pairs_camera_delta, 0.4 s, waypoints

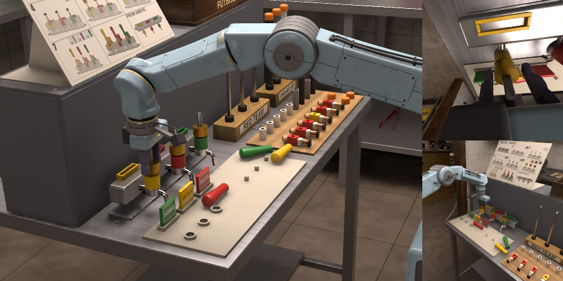R -138 59 1483, 4 92 40, 36 -38 85, 46. Base. Camera 741, -4 -92 -39

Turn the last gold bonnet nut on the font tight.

position x=+18 y=-1 z=+2 rotation rx=-2.0 ry=-47.4 rz=-20.7 | base forward=+0 left=+0 turn_left=+0.0
